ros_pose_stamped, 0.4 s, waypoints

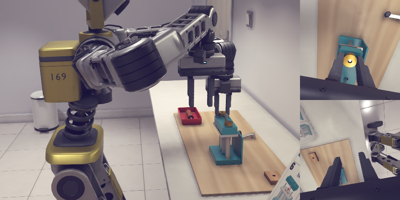R 317 -263 292, 0 0 -100, -100 1 0, 36. L 449 36 159, 0 0 -100, 100 -6 0, 25. Base. Camera 140 -1178 581, 5 96 -29, 100 -6 -3
right_pose: {position: {x: 0.3165, y: -0.2630, z: 0.2921}, orientation: {x: 0.704, y: -0.711, z: -0.001, w: 0.002}}
right_gripper: {position: 0.0361}
left_pose: {position: {x: 0.4494, y: 0.0359, z: 0.1592}, orientation: {x: -0.728, y: -0.686, z: -0.001, w: 0.002}}
left_gripper: {position: 0.0250}
base: {forward: 0.0000, left: 0.0000, turn_left: 0.000}

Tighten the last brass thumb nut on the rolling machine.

right_pose: {position: {x: 0.3163, y: -0.2630, z: 0.2919}, orientation: {x: 0.703, y: -0.711, z: 0.001, w: 0.001}}
left_pose: {position: {x: 0.4497, y: 0.0358, z: 0.1592}, orientation: {x: -0.797, y: -0.604, z: -0.001, w: 0.002}}
left_gripper: {position: 0.0000}
base: {forward: 0.0001, left: 0.0001, turn_left: 0.000}
